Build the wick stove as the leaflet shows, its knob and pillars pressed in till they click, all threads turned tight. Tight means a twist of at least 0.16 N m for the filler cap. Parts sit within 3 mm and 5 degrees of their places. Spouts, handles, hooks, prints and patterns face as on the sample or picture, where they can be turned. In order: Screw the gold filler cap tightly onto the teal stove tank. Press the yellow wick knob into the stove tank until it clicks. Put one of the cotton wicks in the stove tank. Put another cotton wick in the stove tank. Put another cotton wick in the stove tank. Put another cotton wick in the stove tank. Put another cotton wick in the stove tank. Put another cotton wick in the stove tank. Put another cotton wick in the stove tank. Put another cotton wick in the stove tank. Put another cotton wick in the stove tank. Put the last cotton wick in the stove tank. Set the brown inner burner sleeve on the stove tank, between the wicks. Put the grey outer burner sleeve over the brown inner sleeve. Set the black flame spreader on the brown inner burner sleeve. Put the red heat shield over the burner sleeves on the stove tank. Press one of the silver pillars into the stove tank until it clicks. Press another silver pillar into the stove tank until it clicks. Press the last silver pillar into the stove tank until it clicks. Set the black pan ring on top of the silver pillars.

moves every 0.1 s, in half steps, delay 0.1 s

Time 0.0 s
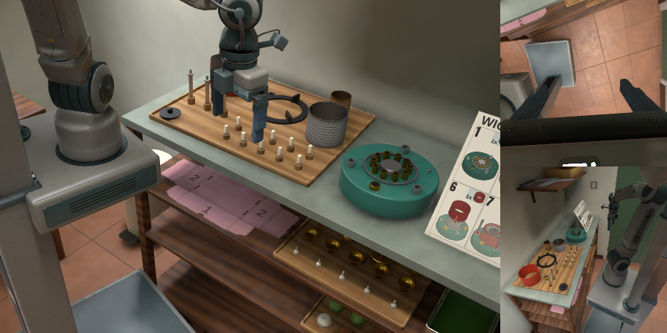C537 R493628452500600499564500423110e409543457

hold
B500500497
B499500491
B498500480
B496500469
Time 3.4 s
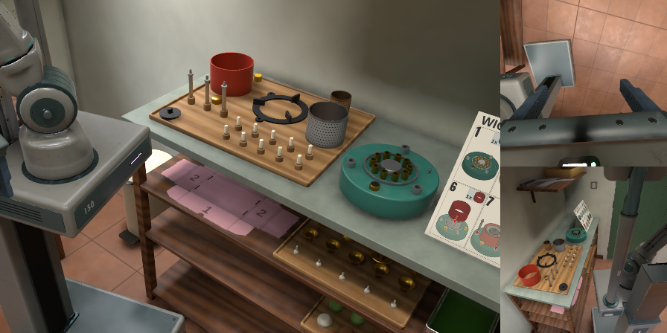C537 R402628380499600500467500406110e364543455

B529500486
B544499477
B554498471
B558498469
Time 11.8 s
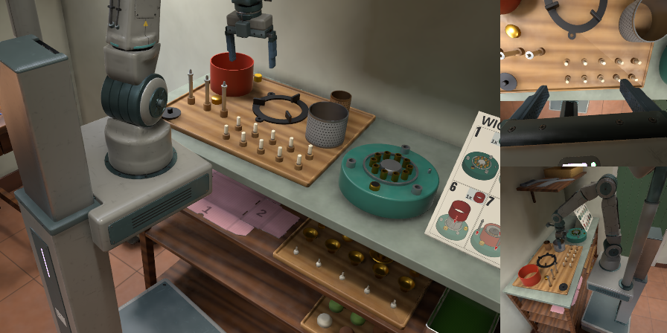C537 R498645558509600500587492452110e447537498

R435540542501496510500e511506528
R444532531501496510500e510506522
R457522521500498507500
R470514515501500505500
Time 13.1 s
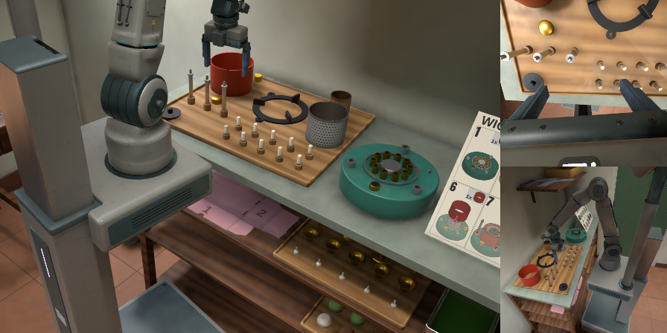C537 R482657571500600500588500453110e451540509

R506562587499498502500
R500566593500498500460
R489566592500500500460
R476566586502500501460
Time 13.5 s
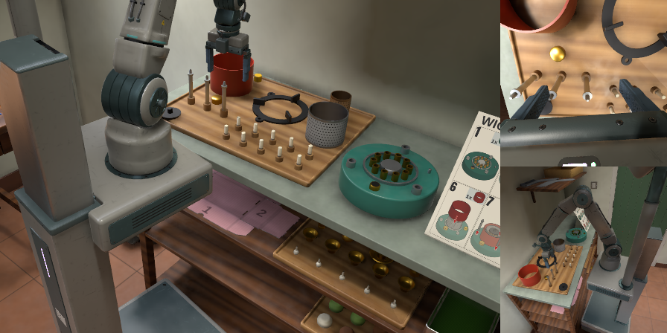C537 R482670589500600499589500454092e457548527

R468564569502500501475
R464558548
R476546525
R489536510
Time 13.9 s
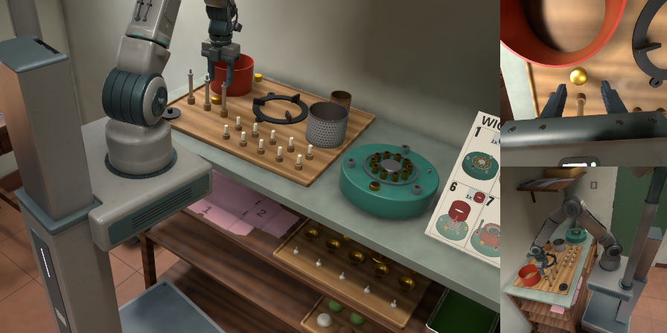C537 R475683602499600499589500454052e458559542

R499520502
hold
R498500499
hold
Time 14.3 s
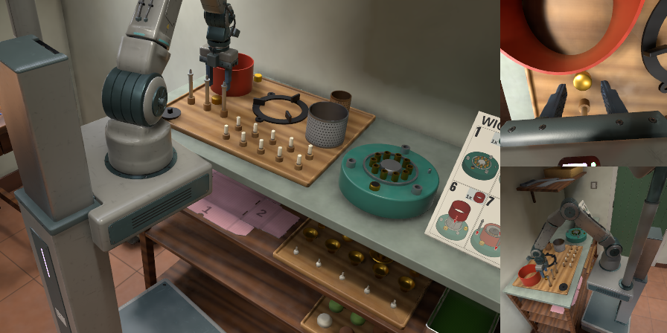C537 R475687602500600500589500454052e458562545

hold
hold
R499508497
R498520496
R494534494
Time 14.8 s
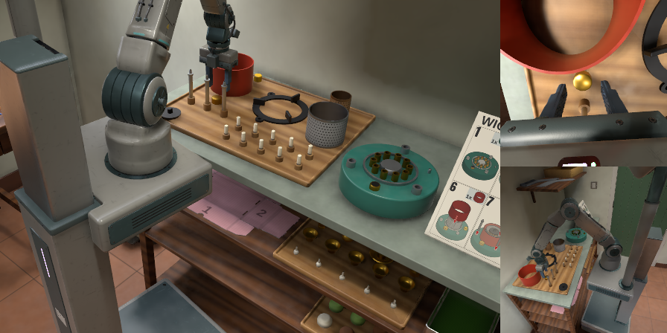C537 R475688602500600500589500454052e458562545

R493544496500502500500
R496540495
R500528500
R500514500
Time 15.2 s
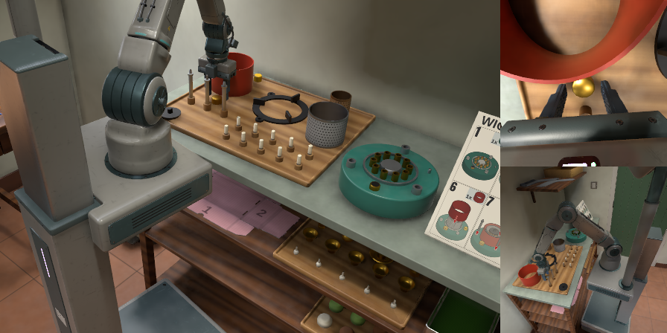C537 R474696601500600499588500453052e459565549

hold
hold
R500498500502500501460
R500498500502500501460
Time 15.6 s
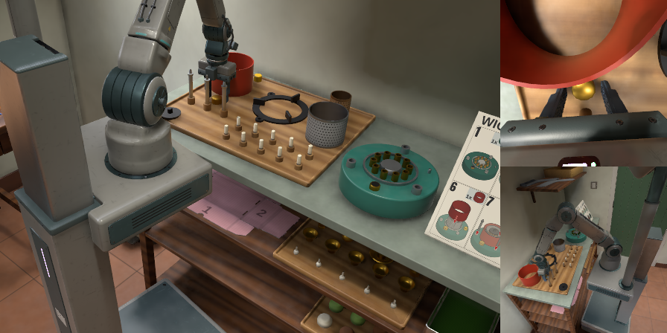C537 R474697601500600500588500453052e459567550

R500500500500500500460
R500500500500500500490
R500500500500500500490
R501500498500500500490
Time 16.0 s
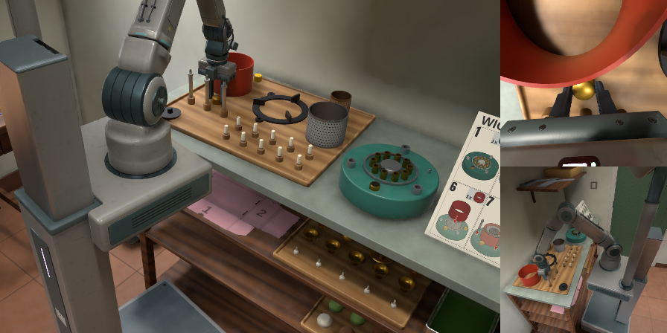C537 R474697601499600500588501453034e459566550

hold
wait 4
R500484500
R504468498500498500500
R517462487500490500500
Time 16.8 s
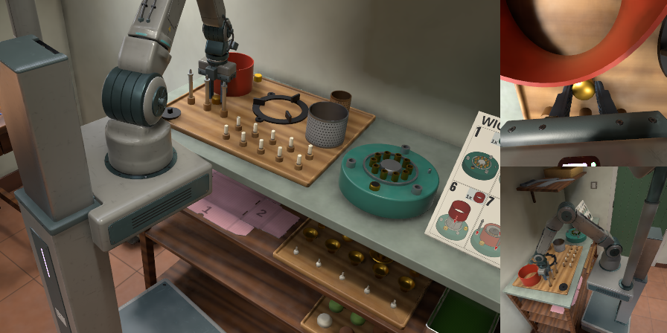C537 R474696601499600500588501453034e459566549

R537468469498480499500
R565474446498468499500
R585478425500460500500
R597482414500454500500
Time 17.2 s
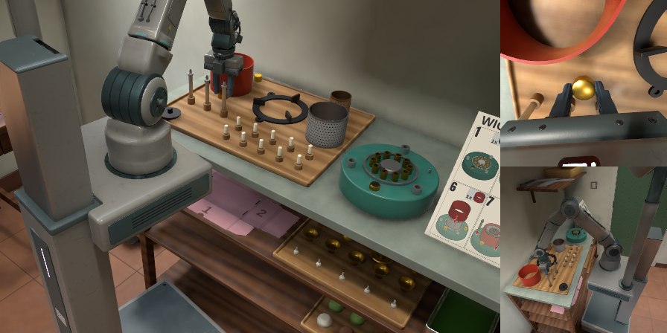C537 R481689595500600500594500466034e463561542

R599484406498450499500
R597484402498450499500
R593482400498450499500
R591482396498450499500
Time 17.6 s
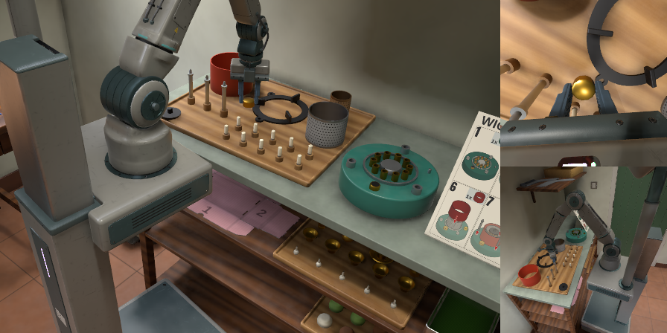C537 R501686577499600500600501500034e476556528

R587484394498450499500
R584484392498450499500
R582482391498450499500
R582484388498450499500
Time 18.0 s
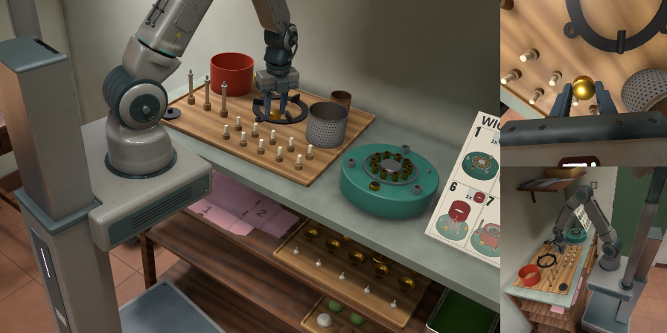C537 R520682555499600500594501535034e485553512

R582484388498450499500
R579482389498450499500
R579482389498450499500
R579484389497450501500
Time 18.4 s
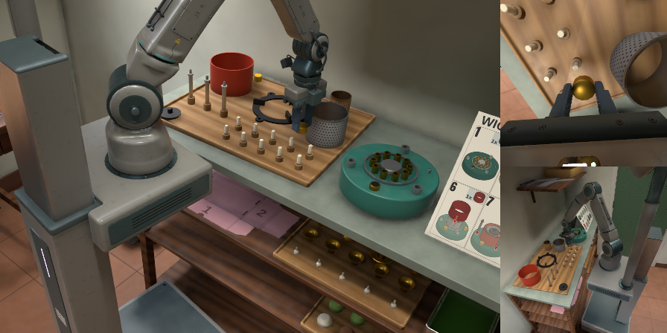C537 R537678532500600500575500566034e490552495

R582484388497448501500
R579482389497448501500
R579482389498450499500
R579484389498450499500
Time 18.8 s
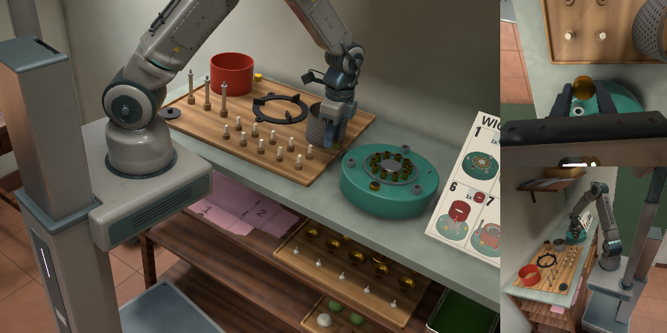C537 R554675509499600500546501589034e495555479

R578488391498450499500
R572496401499454502500
R562508413499460502500
R541518443500472500500
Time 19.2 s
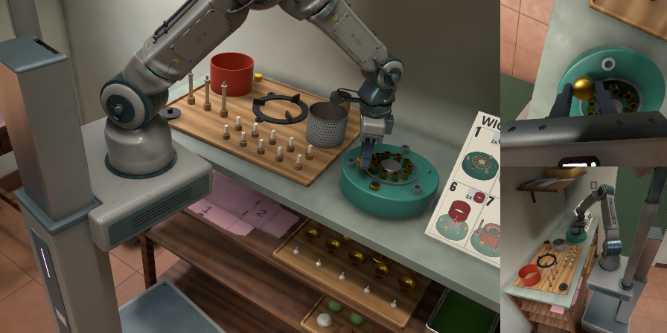C537 R570673486500600500513500599034e500562465

R522522471498482499500
R507514492
hold
hold
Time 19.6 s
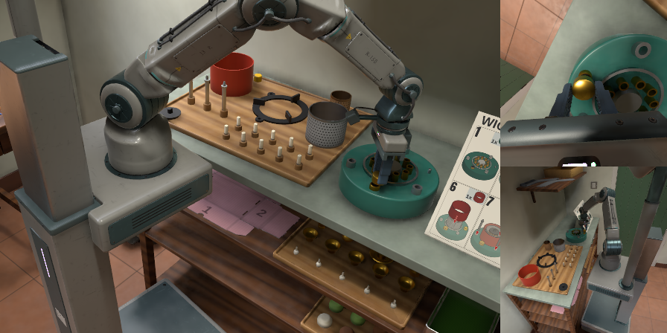C537 R576677478500600499498501600034e504567460

hold
hold
hold
R497504501502500501500
R493508503503500502500
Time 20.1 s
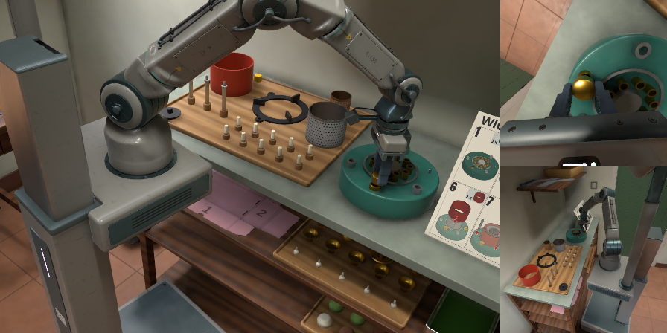C537 R575677478500600499498501600034e504567460

R493510503504500505500
R493510503
R496510502
R499512502
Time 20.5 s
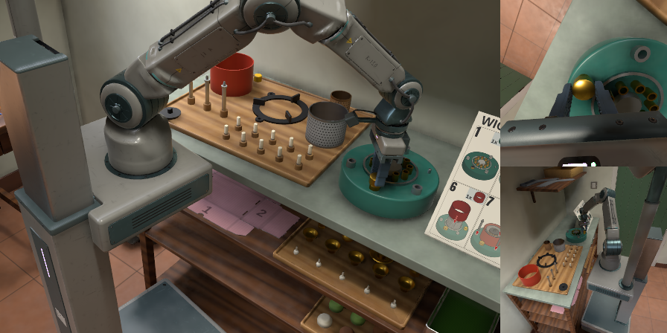C537 R574678479497600501498499600034e505568459

R500512500
R500512500502500501500
hold
R499504502
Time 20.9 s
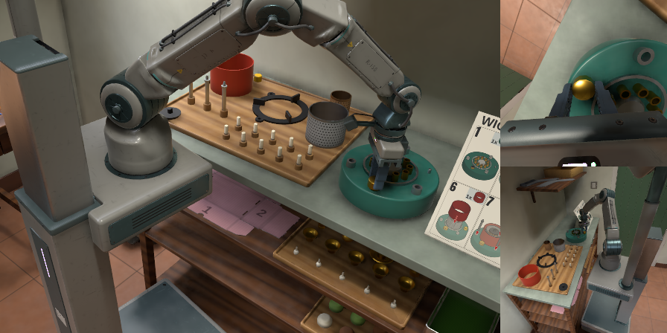C537 R574681479497600501498499600034e506569459

hold
hold
R499504502500526500500
R499504502500558500500
R499504502500586500500
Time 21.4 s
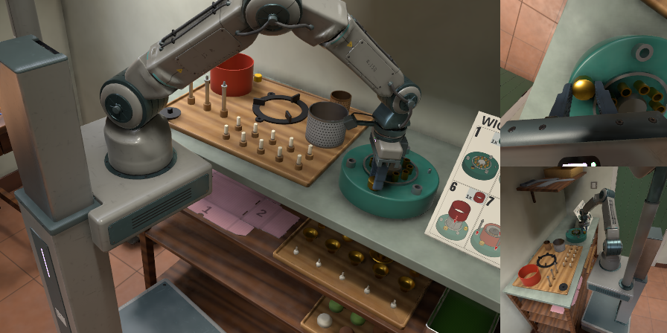C537 R574681479497600501510499599034e506569459

R499504502500604500500
R499504502499614502500
R499504502499616502500
R499504502499616502500
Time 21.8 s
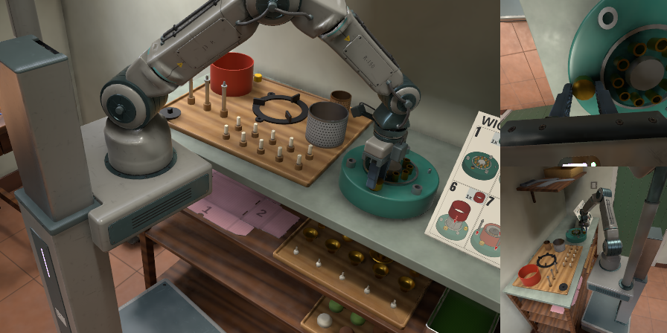C537 R574681479498600502575501567034e506567466

R499504502499616502500
R499502502498616503500
R499502502498616503500
R498502503498616503500
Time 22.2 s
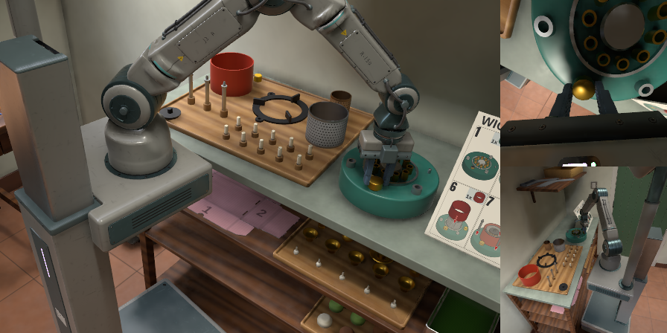C537 R574681479498600502600502490034e506565474

R498502503501616503500
R498502503501616503500
R498502503500616504500
R498502503500616504500
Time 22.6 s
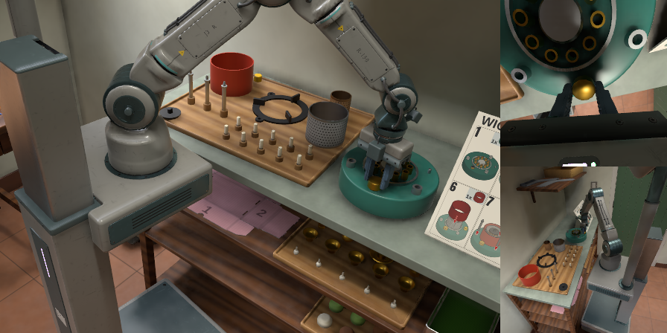C537 R574681479498600501560502420034e506565482

R498502503501614503500
R497502505501614503500
R497502505501614503500
R497502505501616503500
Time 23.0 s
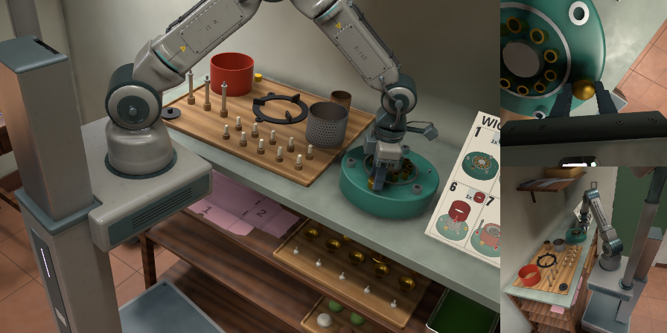C537 R574681478498600501482501402034e507566490

R495502504500616504500
R495502504500614504500
R495502504500614504500
R497502505500616504500
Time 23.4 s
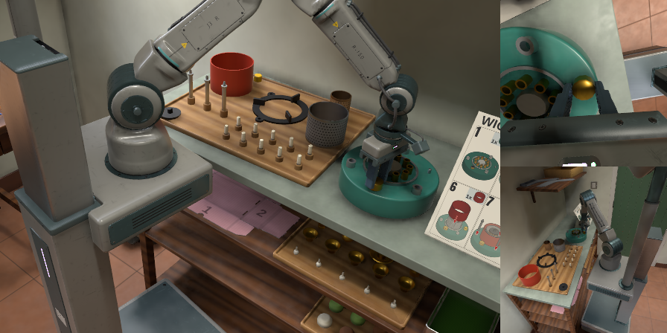C537 R574681478498600502415500447034e508568498

R496502507499616506500
R496502507499614506500
R496504507499614506500
R494504506500614504500
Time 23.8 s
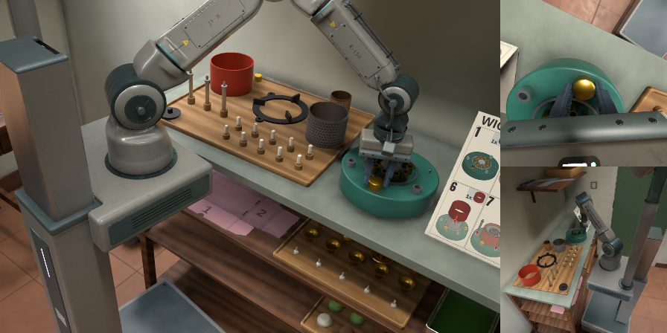C537 R575681478498600502404498527034e508571506

R494504506500614504500
R494504506499616506500
R494504506500612507500
R496504507501596505500
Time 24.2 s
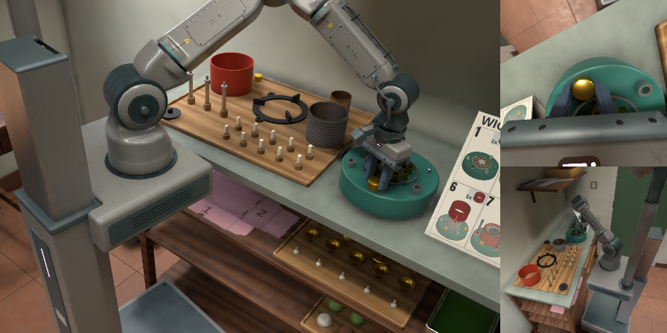C537 R575681478498600501454498589034e509575514

R496504507501576503500
R496504507501544503500
hold
hold
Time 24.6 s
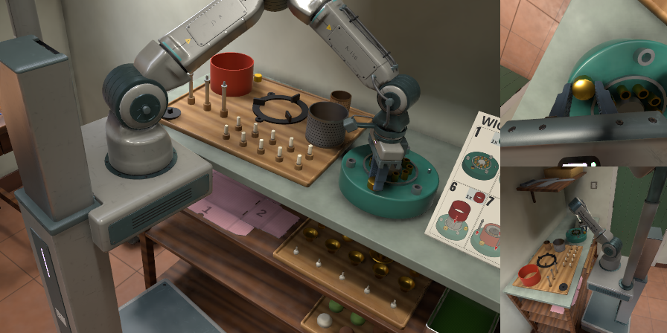C537 R575681478498600501498499600034e509579518

hold
R498504503501500503513
R499504502501494503500
R499504502502472501500
R501500498503444499500
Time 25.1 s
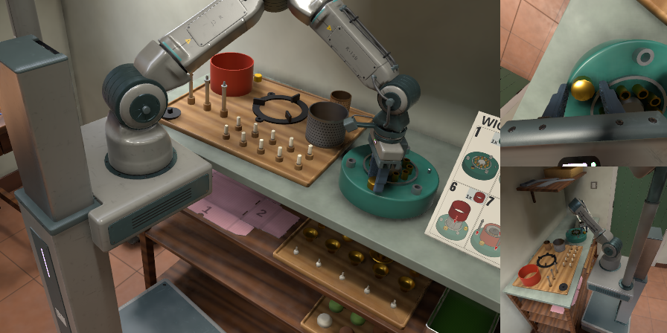C537 R574681479498600501497499600047e510579518

R499498497503416499500
R500498500504396498500
R500498500504388498500
R501498498502386497500
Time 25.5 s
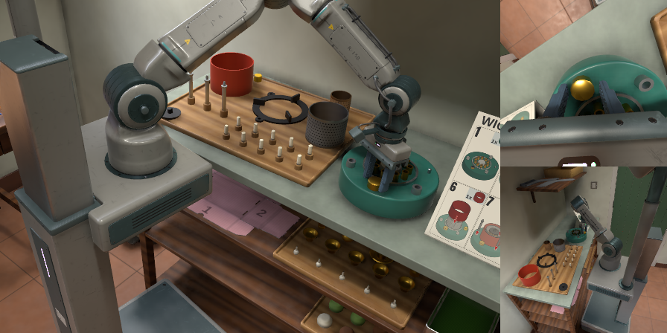C537 R574681479497600502445497583047e509576513

R500500500502386497500
R499500502501384498500
R500500500501384498500
R500498500502386497500
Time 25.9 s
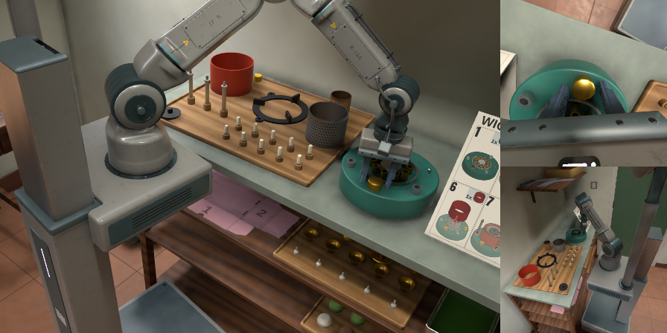C537 R574681479497600502401497516047e509571505

R500498500504386498500
R500498500503386499500
R500500500501386498500
R500500500501386498500
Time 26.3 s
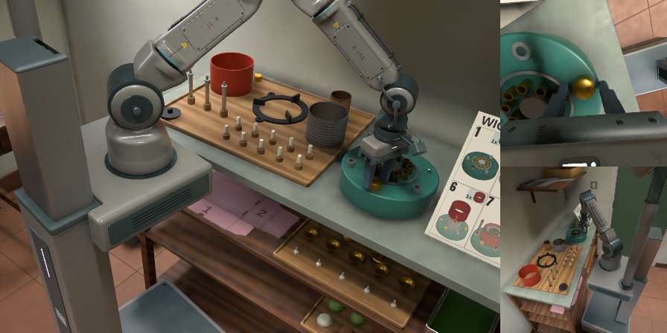C537 R574681479497600502422499438047e508568497

R500498500501386498500
R500500500502386497500
R500500500502386497500
R500500500501386498500
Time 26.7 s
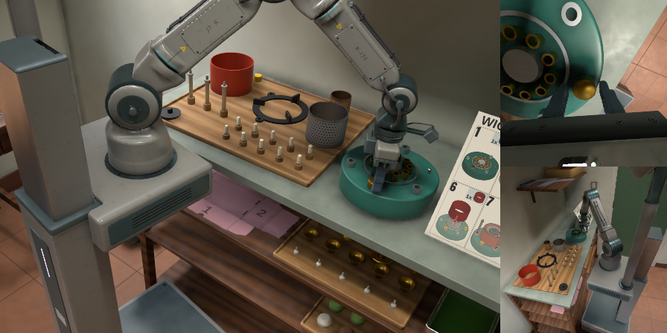C537 R574681479497600502492502400047e507566489

R500498500501386498500
R500500500501386498500
R498500499501386498500
R500500500500386500500
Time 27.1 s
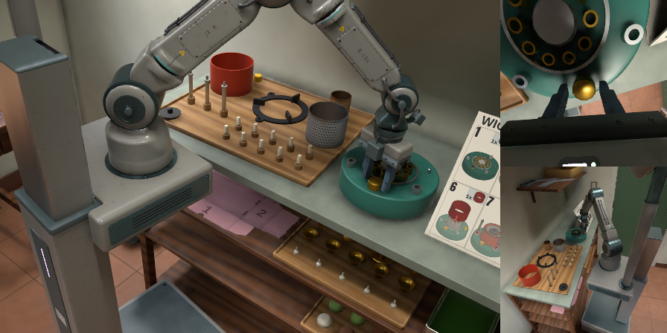C537 R574681479498600502568503427047e507565481

R500500500500386500500
R500500500503386499500
R498500499503386499500
R500500500501386498500
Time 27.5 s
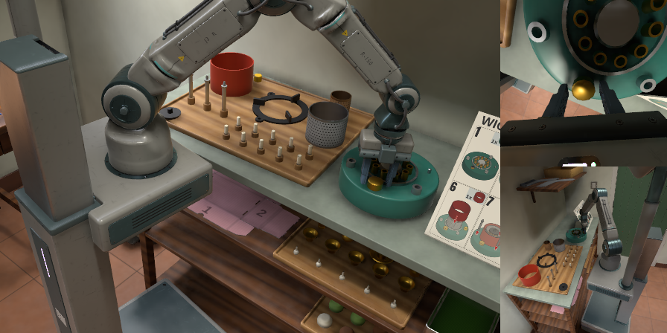C537 R574681479497600502600503501047e507566473

R499500502501386498500
R500500500501386498500
R501500498501386498500
R500500500501390498500
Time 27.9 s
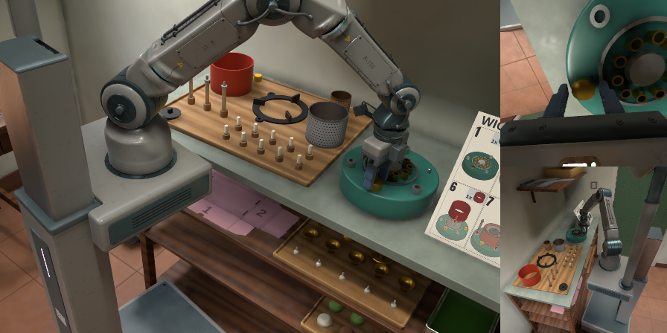C537 R574681479497600502567500574047e506567465

R499500502502404501500
R498500499502426501500
R501502498500458500500
R500500500500484500500
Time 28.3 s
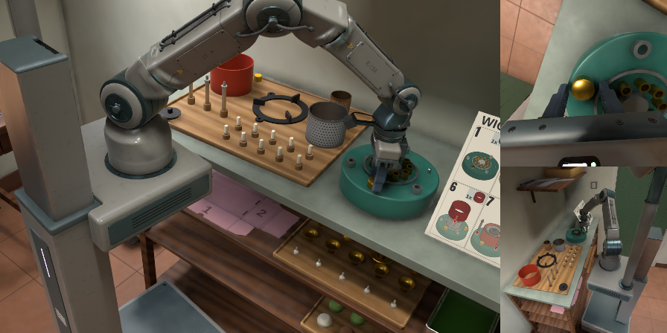C537 R574681479497600502505498600047e506570458

hold
hold
R500500500500502500460
R500500500500500500460
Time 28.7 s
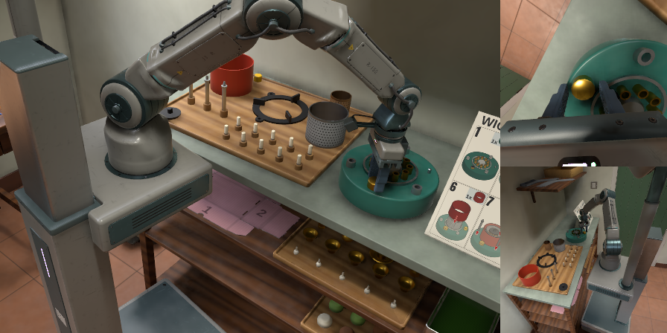C537 R574681479497600502498498600047e506570457

R500500500500500500464
hold
R499500502500506500500
R499500502500528500500
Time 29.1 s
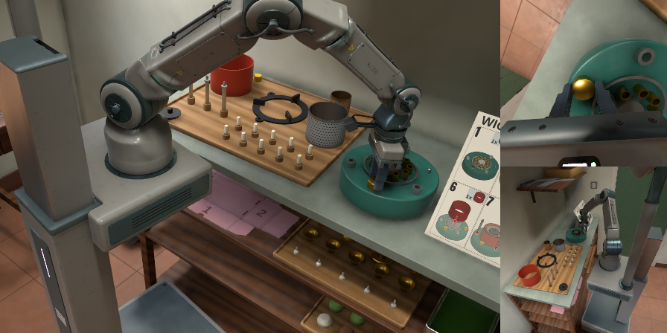C537 R574681479497600502498498600034e506570457

R499500502500556500500
R499500502498584499500
R499500502497602501500
R499500502499612502500
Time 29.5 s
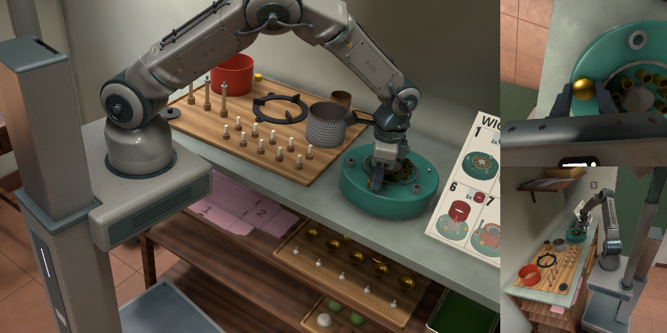C537 R574681479497600502534499594034e506568461

R499500502499614502500
R499500502498614503500
R499500502498614503500
R499500502498616503500
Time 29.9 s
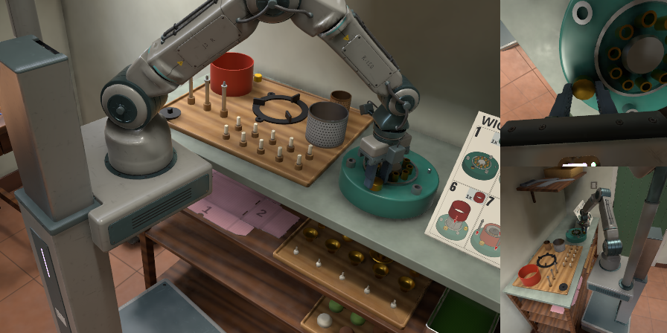C537 R574681479498600503592501540034e506566469

R499500502498616503500
R499500502498614503500
R499500502500614504500
R499500502500614504500
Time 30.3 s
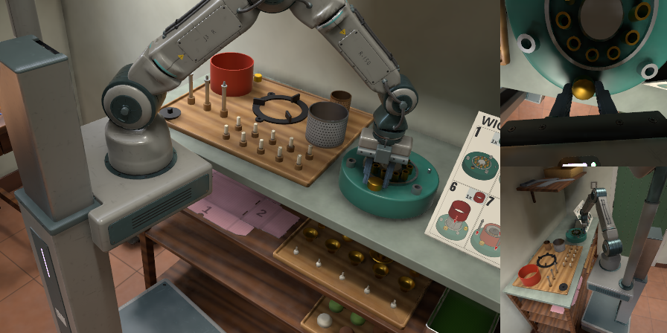C537 R574681479498600502591502459034e506565477

R501500503500614504500
R501500503501614503500
R501500503501614503500
R501500503501614503500
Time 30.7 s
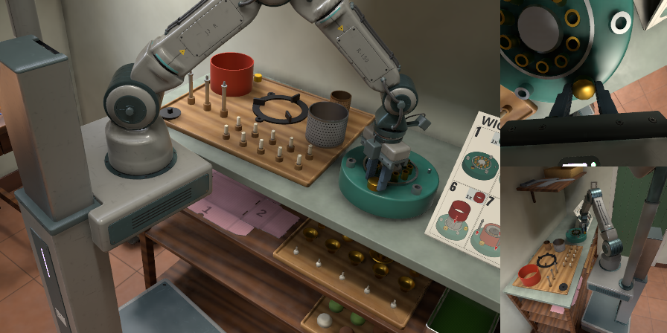C537 R574681479498600501532502405034e507566485

R501500503499614502500
R501500503499614502500
R499500502499616502500
R499500502498616503500
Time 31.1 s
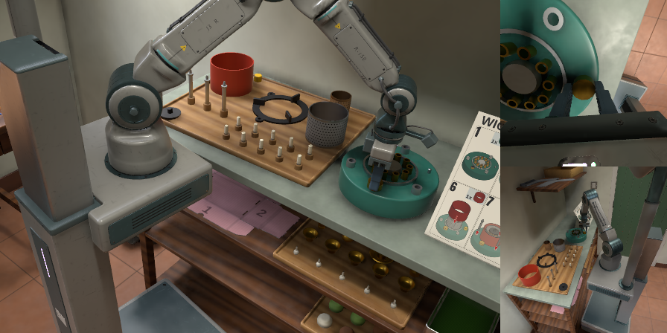C537 R574681479497600502452501412034e508567493

R499500502498614503500
R499502502498614503500
R499502502497614505500
R499502502497614505500
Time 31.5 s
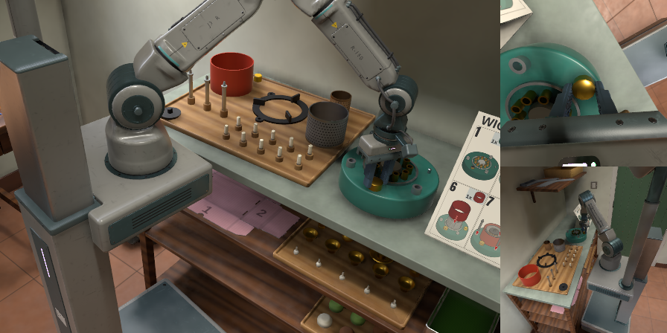C537 R574681478498600502403499476034e508569501

R499502502499614506500
R499502502500614504500
R499502502500614504500
R499502502500616504500e507530542
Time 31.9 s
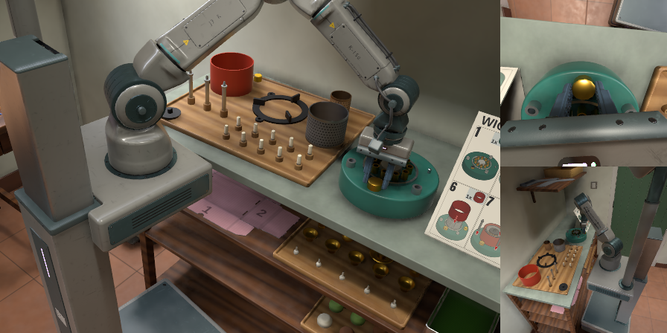C537 R575681478498600502416498555034e509573509

R499502502500612504500
R499502502500596504500
R499504502500574504500
R499502502501544503500
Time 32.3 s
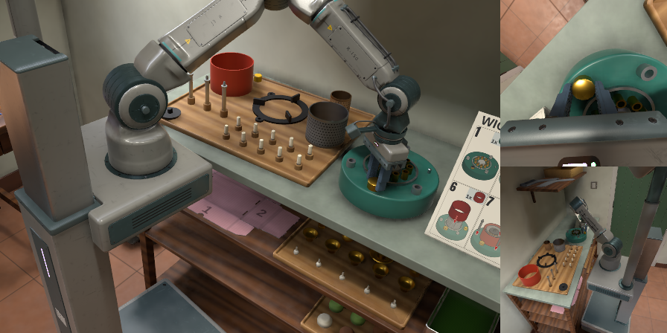C537 R575681478498600502479498598034e510578517

hold
hold
hold
R499502502500498500513
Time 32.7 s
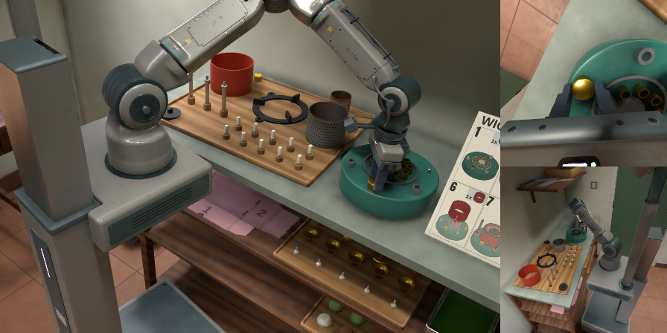C537 R575681478498600502498498600034e510579518

hold
hold
hold
R499500497502486501500
